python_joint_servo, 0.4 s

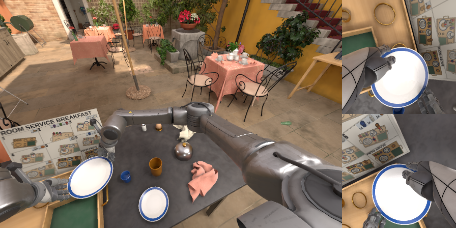R joints 66 20 -70 80 -105 57 -56, 532 208 992, -30 83 -46, 51 -27 -82, 38, tips 30 104 101, 28 152 109, 5 165 110, -19 156 105. L joints 41 82 -62 127 -127 47 -2, 494 249 994, 53 -72 -46, -6 -57 82, 40, tips 31 -105 101, 29 -155 104, 5 -167 109, -19 -157 104. Torso joints 835. Base. Head -20 41. Camera 136 -26 1541, 70 -26 -66, -34 -94 0
right.servo_j([1.160, 0.342, -1.219, 1.399, -1.824, 0.999, -0.984])
right.gripper.move(0.038)
right.move_thumb(0.030, 0.104, 0.101)
right.move_index(0.028, 0.152, 0.109)
right.move_middle(0.005, 0.165, 0.110)
right.move_ring(-0.019, 0.156, 0.105)
left.servo_j([0.710, 1.435, -1.086, 2.221, -2.219, 0.821, -0.035])
left.gripper.move(0.040)
left.move_thumb(0.031, -0.105, 0.101)
left.move_index(0.029, -0.155, 0.104)
left.move_middle(0.005, -0.167, 0.109)
left.move_ring(-0.019, -0.157, 0.104)
torso.move(0.835)
base.move(0.000, 0.000, 0.000)
head.move(-0.349, 0.720)

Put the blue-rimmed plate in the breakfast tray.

right.servo_j([1.181, 0.228, -1.227, 1.321, -1.815, 0.989, -1.012])
right.gripper.move(0.037)
right.move_index(0.029, 0.155, 0.105)
right.move_middle(0.004, 0.162, 0.113)
right.move_ring(-0.017, 0.148, 0.114)
left.servo_j([0.648, 1.569, -1.103, 2.259, -2.257, 0.701, 0.025])
left.gripper.move(0.025)
left.move_thumb(0.030, -0.105, 0.101)
left.move_middle(0.005, -0.155, 0.122)
left.move_ring(-0.019, -0.157, 0.105)
head.move(-0.347, 0.720)
